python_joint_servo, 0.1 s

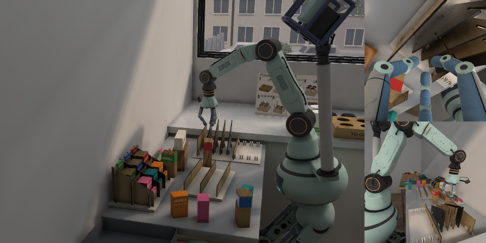R joints 27 14 101 4 60 145, 395 -200 168, -5 2 -100, -99 -10 5, 25, tips 0 -20 146, 17 10 147, -18 10 147. Torso joints 252. Base. Camera 451 1712 750, 4 -96 -29, -100 -5 1
arm.servo_j([0.466, 0.246, 1.768, 0.074, 1.047, 2.535])
arm.gripper.move(0.025)
arm.move_thumb(0.000, -0.020, 0.146)
arm.move_index(0.017, 0.010, 0.147)
arm.move_middle(-0.018, 0.010, 0.147)
torso.move(0.252)
base.move(0.000, 0.000, 0.000)

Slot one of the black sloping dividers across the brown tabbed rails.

arm.servo_j([0.555, 0.291, 1.718, 0.067, 1.058, 2.665])
arm.move_index(0.018, 0.010, 0.147)
arm.move_middle(-0.018, 0.011, 0.147)
